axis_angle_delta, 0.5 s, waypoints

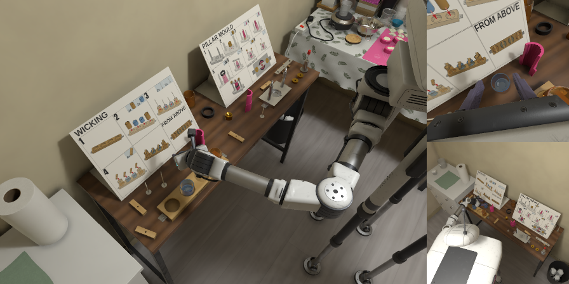R 814 216 82, 52 -51 -68, -70 -71 0, 63. Base. Camera 528 782 961, 18 -58 -79, -96 -30 0

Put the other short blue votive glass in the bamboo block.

position: 0.9 -1.2 -4.6
base: 0.0 0.0 0.0
